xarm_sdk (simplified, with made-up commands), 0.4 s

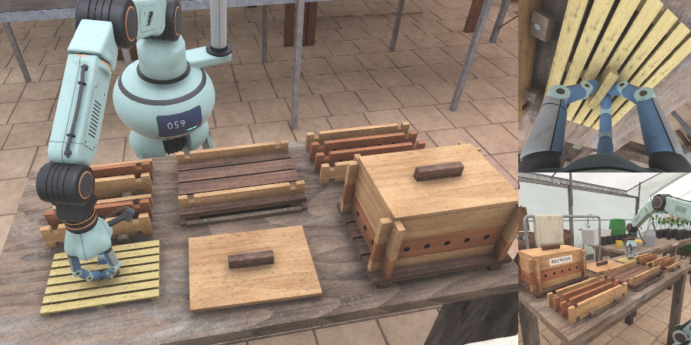R 531 -341 31, 0 0 -100, 95 -30 0, 11, tips 0 -18 146, 9 7 144, -8 7 144. Base. Camera 1187 -293 775, -68 35 -64, 46 89 -1
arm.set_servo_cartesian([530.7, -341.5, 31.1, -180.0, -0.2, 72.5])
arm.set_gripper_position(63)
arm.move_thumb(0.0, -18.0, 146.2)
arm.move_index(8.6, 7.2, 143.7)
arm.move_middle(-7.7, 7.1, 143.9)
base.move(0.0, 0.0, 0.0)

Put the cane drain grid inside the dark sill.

arm.set_servo_cartesian([530.8, -341.5, 51.0, -180.0, -0.2, 72.5])
arm.set_gripper_position(0)
arm.move_thumb(0.0, -6.6, 140.9)
arm.move_index(7.6, -0.8, 141.7)
arm.move_middle(-7.0, -2.2, 142.1)
